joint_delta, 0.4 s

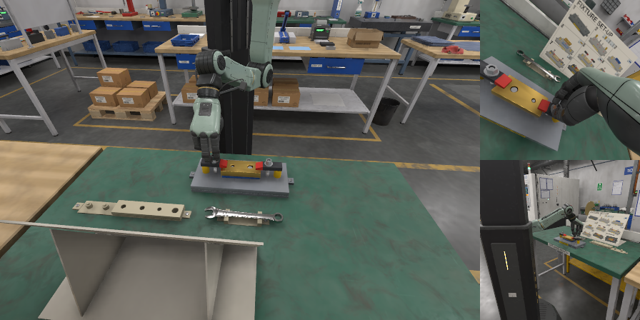R joints 73 -1 118 15 -82 -21, 280 -415 949, 1 0 -100, 65 -76 0, 9, tips 19 41 149, 31 67 150, 8 71 150, -13 51 69. Torso joints 754. Base. Camera 743 -728 1367, -58 53 -62, 67 74 0

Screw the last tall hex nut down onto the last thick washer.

R406478522281522824491t501506498i499496499m500497499r500500500
